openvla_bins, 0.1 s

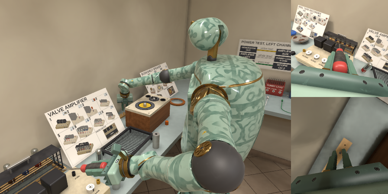R -153 86 1532, -6 80 59, 98 -6 17, 17. L -181 243 708, -92 17 36, 27 -39 88, 29. Base. Camera 735, 0 -92 -40

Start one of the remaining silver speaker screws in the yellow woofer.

128 131 129 128 128 128 39 128 128 128 128 128 128 1 128 128 128
